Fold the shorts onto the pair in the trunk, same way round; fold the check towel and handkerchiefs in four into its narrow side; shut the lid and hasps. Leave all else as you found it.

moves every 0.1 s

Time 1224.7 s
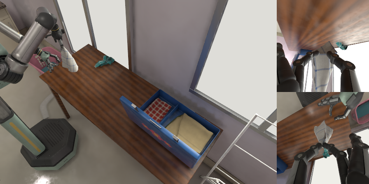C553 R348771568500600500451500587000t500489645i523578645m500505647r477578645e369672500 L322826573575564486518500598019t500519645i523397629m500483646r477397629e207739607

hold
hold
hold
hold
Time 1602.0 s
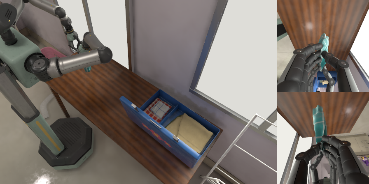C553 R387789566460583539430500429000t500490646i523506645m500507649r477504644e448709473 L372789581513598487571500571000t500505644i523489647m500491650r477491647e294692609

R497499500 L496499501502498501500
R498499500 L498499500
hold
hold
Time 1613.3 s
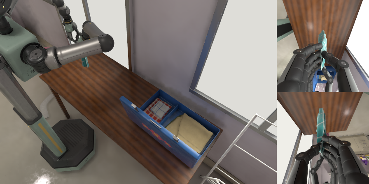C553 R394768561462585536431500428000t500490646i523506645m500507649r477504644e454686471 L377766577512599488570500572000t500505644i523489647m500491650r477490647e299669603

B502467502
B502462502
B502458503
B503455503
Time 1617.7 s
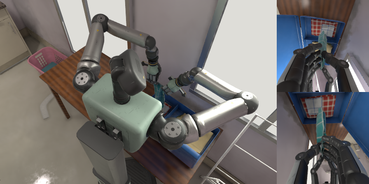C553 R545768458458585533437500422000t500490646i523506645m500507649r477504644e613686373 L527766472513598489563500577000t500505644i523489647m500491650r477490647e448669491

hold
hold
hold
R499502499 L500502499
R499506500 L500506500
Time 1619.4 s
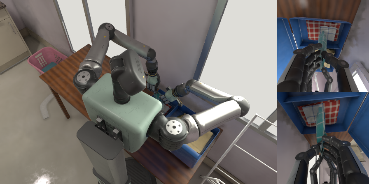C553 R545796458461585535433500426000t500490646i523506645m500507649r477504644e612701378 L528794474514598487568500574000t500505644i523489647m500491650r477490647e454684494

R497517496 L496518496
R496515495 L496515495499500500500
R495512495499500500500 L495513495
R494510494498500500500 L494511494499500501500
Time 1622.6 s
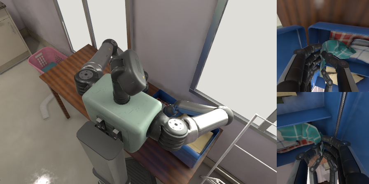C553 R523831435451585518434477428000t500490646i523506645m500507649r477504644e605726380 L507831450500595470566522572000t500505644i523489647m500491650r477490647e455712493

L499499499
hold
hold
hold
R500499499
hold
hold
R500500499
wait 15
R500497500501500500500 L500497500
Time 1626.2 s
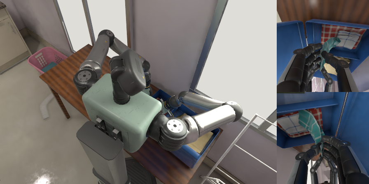C553 R531811443455586526433487427000t500490646i523506645m500507649r477504644e610713379 L514810459506597477567513573000t500504644i523489647m500491650r477490647e452697495

R510476511505500499500 L510473510504500499500
R511474512505500499500 L512470511504500499500
R511475511504500499500 L511471511504500499500
R512475513505501499500 L512472512505501498500
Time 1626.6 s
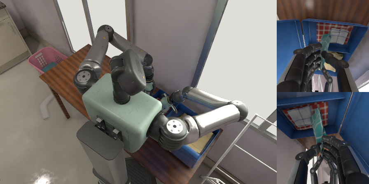C553 R536800449457584532433494426000t500490646i523506645m500507649r477504644e612707376 L519797464508598484567506574000t500504644i523489647m500491650r477490647e452688495

R512478514505501498500 L512474513505501499500
R513482515504500498500e502487499 L513478513505500499500
R513487514504500499500e501489500 L514483514505500499500
R514491515505500499500e501496498 L514488515504500498500
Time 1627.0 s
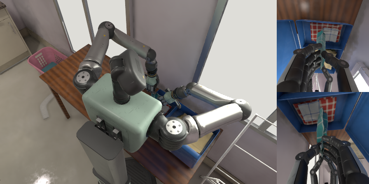C553 R542793456459583538433500426000t500490646i523506645m500507649r477504644e613702374 L526788471510599491568500574000t500504644i523489647m500491650r477490647e454682493

R514494516505500498500e500499500 L514490516504500498500
R514495517505500498500 L515492516504500498500
R515496518505500498500 L516493517505500497500
R516496518505500498500 L516493518505500497500
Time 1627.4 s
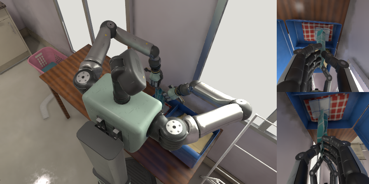C553 R548791463461581543433507426000t500490646i523506645m500507649r477504644e614701374 L532786478513599496567494574000t500504644i523489647m500491650r477490647e457680492

R516497517505500497500 L516494517504500497500
R516498517505500497500 L515495516505499497500e511496496
R514498516505500498500 L514497515505499497500
R512499513503500497500 L513498514503500497500
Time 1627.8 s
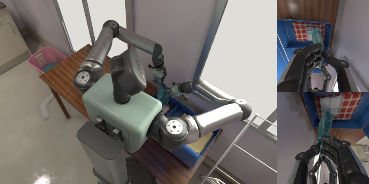C553 R557790471464579549433515427000t500490646i523506645m500507649r477504644e613702374 L540784486518598504566485573000t500504644i523489647m500491650r477490647e461678491

R511500512502501496500 L510501513502501496500
R510500512502501495500 L509503513502501495500
R509501512501501495500e495495512 L508505512502500495500
R509502511501501495500 L508506511501500495500
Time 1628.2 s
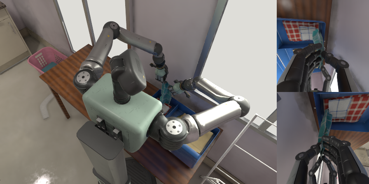C553 R562791477470581551434521428000t500490646i523506645m500507649r477504644e612700377 L545786492524597506566479572000t500504644i523489647m500491650r477490647e461680491

R508503509501501495500 L508508510501501495500
R508503507501501496500 L506509509501500496500
R506503506501500496500 L505509507501500497500
R505503504500500496500 L504508505501500497500
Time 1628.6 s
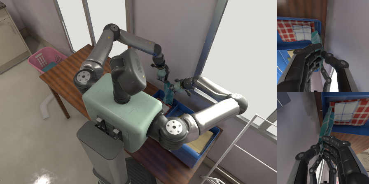C553 R565793481475582552435526429000t500490646i523506645m500507649r477504644e611700380 L548790496529595506565475571000t500504644i523489647m500491650r477490647e461684492

R503503503500501497500 L502507503501500497500
R501502502 L501505502
R501501501500500499500 L500504501501500499500
R501500500
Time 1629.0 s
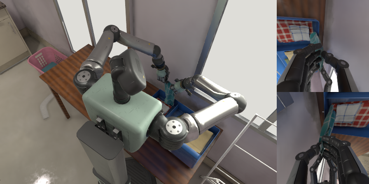C553 R566794482478582552435527429000t500490646i523506645m500507649r477504644e610700382 L549793497532595507565473571000t500504644i523489647m500491650r477490647e461687492

hold
hold
hold
L499499500
hold
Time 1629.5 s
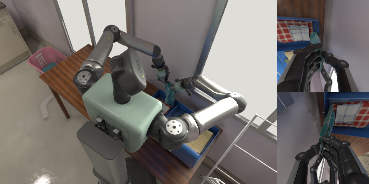C553 R566794482478582552435527429000t500490646i523506645m500507649r477504644e610700382 L549793497532595508565473571000t500504644i523489647m500491650r477490647e461687492

R499500499 L499500499
R498502498 L499502498
R498504497 L498504497499501500500
R497506497 L497506497
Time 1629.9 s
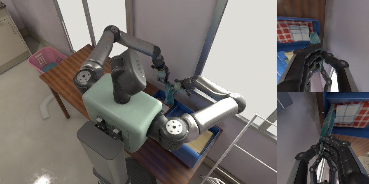C553 R566795482478582552435527429000t500490646i523506645m500507649r477504644e610701382 L549793497532595507565473571000t500504644i523489647m500491650r477490647e461688493

R496508496499500501500 L496508497499500500500
R495509495 L495510495
R494509494499500501500 L495511494499500501500
R493509492498500501500 L494510492498500501500
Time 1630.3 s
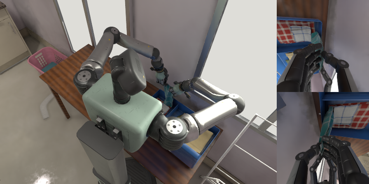C553 R564799480476583551435525429000t500490646i523506645m500507649r477504644e609704382 L548798495531595505565475571000t500504644i523489647m500491650r477490647e461690493

R492508491498500501500 L493508491498500501500
R491507490498500502500 L491507490498500502500
R490505489498500502500 L490506489498500502500
R489504488498500502500 L489505488498500502500
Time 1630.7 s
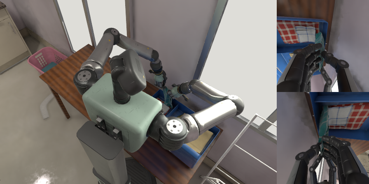C553 R561803476474584548434521428000t500490646i523506645m500507649r477504644e609706382 L544802491529596502566479572000t500504644i523489647m500490650r477490647e460692493

R488504487498500502500 L488504487498500502500e500500500
R488505486498500502500 L488504487497500502500
R488505487498500502500 L488505488497500502500
R488505487498500502500 L488506487498500503500
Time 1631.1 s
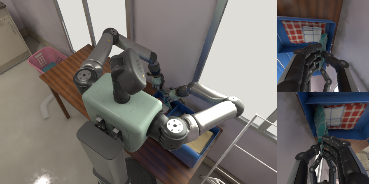C553 R556805470472585545433517427000t500490646i523506645m500507649r477504644e609707381 L539804486526597498567484573000t500504644i523489647m500490650r477490647e458693494

R489505488497500502500 L489506488498500502500
R490506488497500502500 L489507488497500502500
R489506489497500502500 L489508488497500502500
R490507489497500502500 L490507489497501502500
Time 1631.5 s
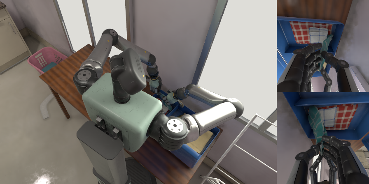C553 R551808465469586542433511427000t500490646i523506645m500507649r477504644e609709380 L534808481522597495567489573000t500504644i523489647m500490650r477490647e457695494

R489507488497500502500 L489508489497501502500
R489508488497500502500e499504502 L489509488497500502500
R490508488497500502500e498503504 L489509488497500502500e502505501
R490508489497500502500 L490508489497500502500
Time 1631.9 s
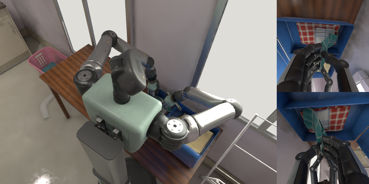C553 R547812461466586538433506426000t500490646i523506645m500507649r477504644e609711381 L530812476519598490568494573000t500504644i523489647m500490650r477490647e456697494

R490508489497500502500 L491508490497500502500
R490509489497500502500 L490510489497500503500
R491509489498500502500 L490509490498500502500
R491509489498500502500 L491510490498500502500
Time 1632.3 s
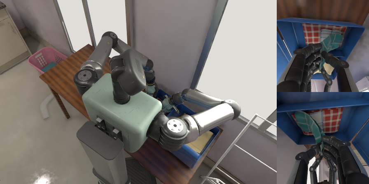C553 R542816456464587534432501426000t500490646i523506645m500507649r477504644e608714381 L526816472516598486568499574000t500504644i523489647m500490650r477490647e456699494

R491510490498500502500 L491511490498500502500
R491510491498500502500 L491511490498500502500
R491511490497500501500 L491511490498500502500
R492511490497500501500 L492511490498500501500
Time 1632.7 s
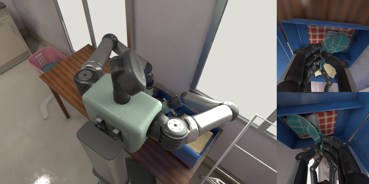C553 R539821452461587531432496426000t500490646i523506645m500507649r477504644e607718381 L522821467513598483568504574000t500504644i523489647m500490650r477490647e456703494

R492511491498500502500 L492511491498500501500
R491511491498500502500 L491511491498500502500
R491510490498500501500 L492510491498500502500
R492510490498500501500 L492509491498500502500
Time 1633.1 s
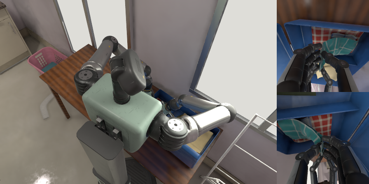C553 R535827448459587528433492427000t500490646i523506645m500507649r477504644e606721381 L519826464510597480567508573000t500504644i523489647m500490650r477490647e456707493

R492509490498500501500 L491509490498500502500
R491507490498500502500 L490508489498500502500
R490507489498500502500 L491507490498500502500
R491507489498500502500e497504503 L491507490498500502500
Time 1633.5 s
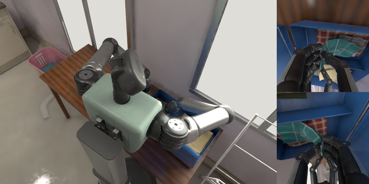C553 R531831444457587525433488427000t500490646i523506645m500507649r477504644e605725381 L515830460507597477567512573000t500504644i523489647m500490650r477490647e456710493

R491506489498500502500 L491507489498500502500
R490505490498500502500 L490506489497500502500
R491505490497500502500 L491505490
R492504491498500502500 L492504491498500502500e502501499
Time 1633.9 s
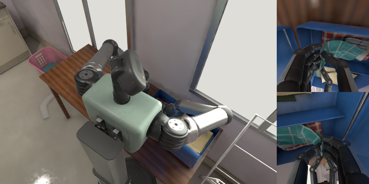C553 R528833440454586522433483428000t500490646i523506645m500507649r477504644e604727381 L511833455505596473567517573000t500504644i523489647m500490650r477490647e455713493

R493503492499500502500 L493503492
R494502493499500501500 L495502494499500501500
R496502494499500501500 L495502494499500501500
R496501495 L496501496
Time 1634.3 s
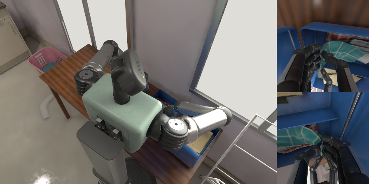C553 R525835437452586520434480428000t500490646i523506645m500507649r477504644e603728381 L508835452503596471566520572000t500504644i523489647m500490650r477490647e456713492

R498500497499500500500 L497500497
hold
hold
hold
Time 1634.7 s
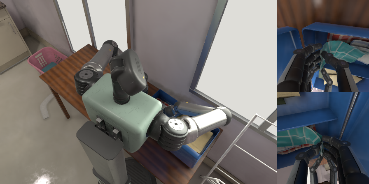C553 R525835436452586519434479428000t500490646i523506645m500507649r477504644e603728381 L508835452502596471566520572000t500504644i523489647m500490650r477490647e456713492

hold
hold
R499499499 L499498499
R499498499 L499497498499500501500
R499497499 L498496498
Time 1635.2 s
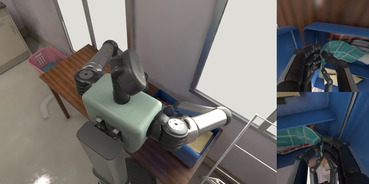C553 R524835436452586519434479428000t500490646i523506645m500507649r477504644e603728381 L508834452502596471566521572000t500504644i523489647m500490650r477490647e456713492

R499497499501500501500 L498495497
R499496498 L497494496500500501500
R499496498500500501500 L497493496
R499495498500500501500 L497492495499500501500
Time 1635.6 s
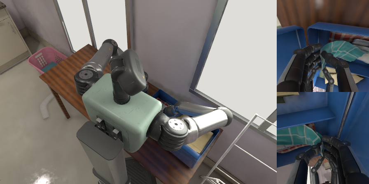C553 R524833436451585520434479428000t500490646i523506645m500507649r477504644e604728380 L507832450501595470566522572000t500504644i523489647m500490650r477490647e455712493

R499495498 L497493495499500502500
R499495499500500501500 L497493496
R499496499 L497492495499500501500
R499496498501500501500 L497492495499500501500
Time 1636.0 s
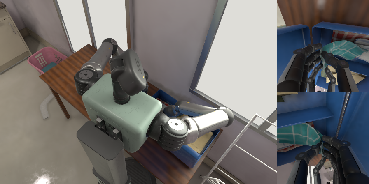C553 R524832436450584520434478428000t500490646i523506645m500507649r477504644e605727379 L506829449499595469565524572000t500504644i523489647m500490650r477490647e455710493

R498495498 L497492495499500501500
R499496498500500501500 L497493496499500501500
R499496499 L497494496
L498496497500501501500
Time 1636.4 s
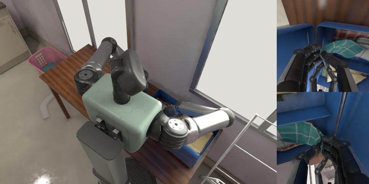C553 R524830435449584520435478428000t500490646i523506645m500507649r477504644e605727378 L504826447497595468565526571000t500504644i523489647m500490650r477490647e454709493

R499498499 L498497498
hold
hold
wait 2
R499499499500501500500 L500500501
